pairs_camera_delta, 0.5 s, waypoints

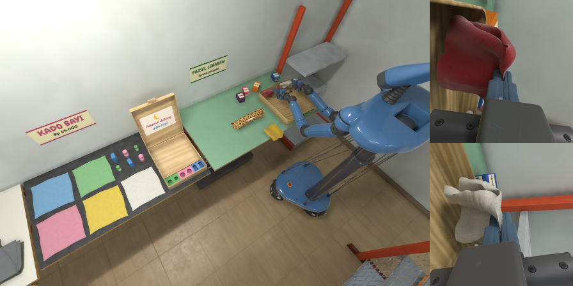R 745 -599 2026, -43 -60 67, -6 -72 -69, 6. L 544 -496 1946, -54 -55 63, -9 -71 -70, 3. Base. Camera 2323, 5 -54 -84

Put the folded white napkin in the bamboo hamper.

R: position x=+3 y=+20 z=+16 rotation rx=+0.1 ry=+0.0 rz=+0.0 grip=-4 | L: position x=+4 y=+19 z=+16 rotation rx=-0.1 ry=+0.3 rz=+0.4 grip=+2 | base forward=+0 left=+0 turn_left=+0.0
